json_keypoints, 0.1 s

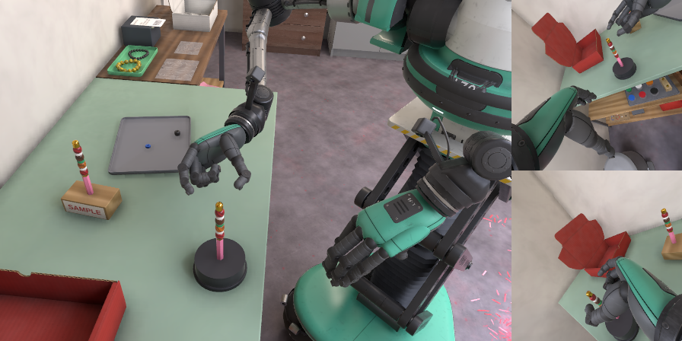R 528 -190 178, 54 81 -25, 83 -56 0, 42, tips 15 9 118, 14 88 121, 6 43 74, -10 40 66, -21 39 60. L 437 52 147, 1 -1 -100, -86 51 -1, 96, tips 15 12 123, 21 -106 124, 4 -106 125, -13 -107 122, -28 -104 102. Camera 829 191 617, -55 -54 -64, -72 69 5
{"right": {"points": [463.6, -286.6, 208.1, 502.3, -172.8, 177.9, 553.7, -207.1, 177.7], "thumb": [14.6, 9.1, 117.8], "index": [14.5, 88.5, 121.3], "middle": [6.5, 43.3, 74.1], "ring": [-9.7, 40.1, 65.9], "little": [-21.3, 38.8, 59.8]}, "left": {"points": [436.7, 52.9, 266.6, 387.3, 81.3, 146.1, 487.4, 22.6, 147.1], "thumb": [15.1, 12.0, 123.1], "index": [21.1, -105.7, 124.2], "middle": [4.0, -106.2, 125.3], "ring": [-12.5, -106.9, 121.5], "little": [-28.1, -104.4, 102.2]}}

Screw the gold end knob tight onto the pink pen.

{"right": {"points": [464.8, -323.4, 234.5, 494.6, -203.7, 204.4, 563.5, -249.5, 204.3], "thumb": [16.7, -8.6, 124.1], "index": [15.1, 100.7, 125.1], "middle": [6.2, 43.5, 73.6], "little": [-21.2, 38.7, 60.0]}}
